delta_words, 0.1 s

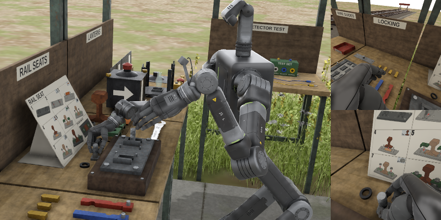R -241 755 1717, -2 77 -64, -100 0 4, 10, tips 16 29 125, 16 64 126, 6 44 74, -9 40 66, -21 39 59. L -20 475 1366, -39 77 51, 79 0 61, 96, tips 15 12 123, 21 -106 124, 4 -106 125, -13 -107 122, -28 -104 102. Base. Camera 794, 2 31 95, 100 -6 0

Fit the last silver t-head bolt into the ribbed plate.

R right 0 close 10t501515495i502482493m500500498r500500498l500500499 L right 0
